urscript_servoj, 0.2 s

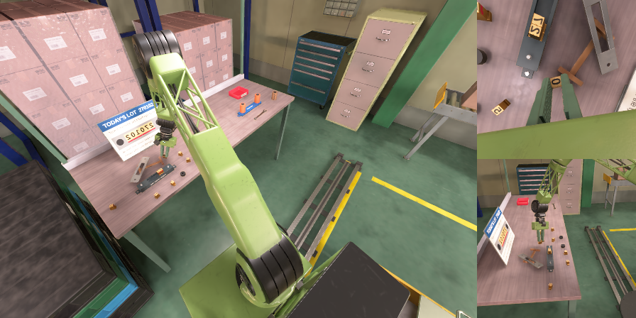R joints 6 58 96 38 38 6, 898 10 63, -5 39 -92, 71 66 24, 18. Torso joints 816. Base. Camera 2 145 886, 53 -42 -73, -62 -78 0
servoj([0.0983, 1.0046, 1.6745, 0.6604, 0.6680, 0.1129])
rq_move(211)
set_torso([0.816])
set_base([0.000, 0.000, 0.0000])

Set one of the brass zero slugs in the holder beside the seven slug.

servoj([0.0724, 1.0005, 1.6637, 0.5299, 0.6750, 0.0897])
rq_move(231)
set_base([0.000, 0.000, -0.0001])
